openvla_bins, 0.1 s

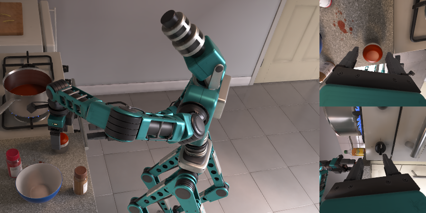R -281 103 1470, -92 7 -38, -25 63 73, 56. L -352 108 1269, -16 76 64, 7 -63 77, 80. Camera 1910, 15 -76 -63

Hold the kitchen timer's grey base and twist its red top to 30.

127 127 122 140 123 133 222 128 130 129 128 128 128 122
